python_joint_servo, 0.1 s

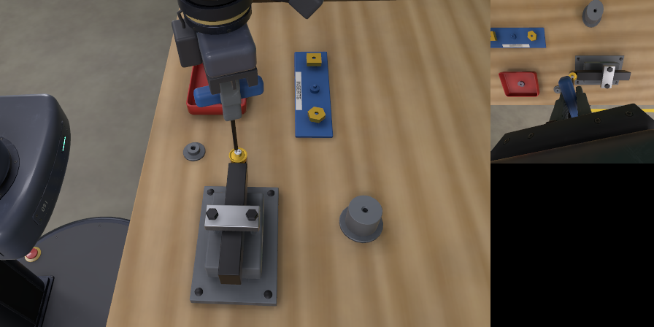R joints 2 22 88 0 70 165, 476 -12 182, 0 0 -100, 23 -97 0, 17. Torso joints 526. Base. Camera 516 -365 559, -5 57 -82, 100 0 -6
arm.servo_j([0.030, 0.389, 1.534, 0.002, 1.219, 2.877])
arm.gripper.move(0.017)
torso.move(0.526)
base.move(0.000, 0.000, 0.000)

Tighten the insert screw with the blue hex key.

arm.servo_j([0.027, 0.382, 1.533, -0.005, 1.222, 2.603])
arm.gripper.move(0.000)
